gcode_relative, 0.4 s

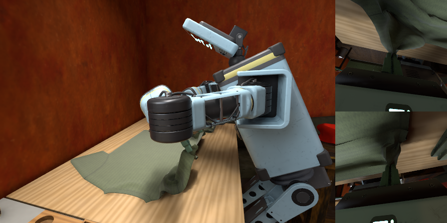R 287 -221 62, -57 0 -82, 0 -100 0, 4. L 270 239 133, -55 1 -83, -1 -100 0, 4. Base. Camera 145 919 427, 29 -93 -21, -95 -30 1

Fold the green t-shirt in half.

T1 G91 G1 X22.1 Y0.6 Z7.4 A0.2 B1.7 C0.0 S2.8
T2 G91 G1 X40.1 Y1.2 Z15.2 A-0.1 B-2.7 C0.0 S2.5
